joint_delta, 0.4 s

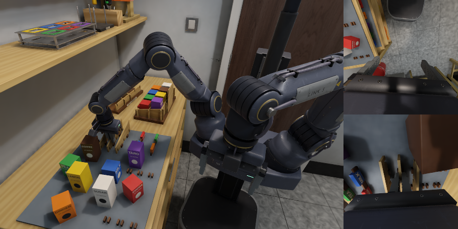R joints 11 35 -54 95 9 49 104, 294 -557 45, -17 -4 -98, 27 -96 0, 5. L joints -41 36 -4 74 -14 83 41, 445 -33 267, 0 0 -100, 0 100 0, 110. Torso joints 498. Base. Camera 777 -37 655, -75 -34 -57, -44 89 5

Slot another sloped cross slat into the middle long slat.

R483483486498488519505495 B500500500
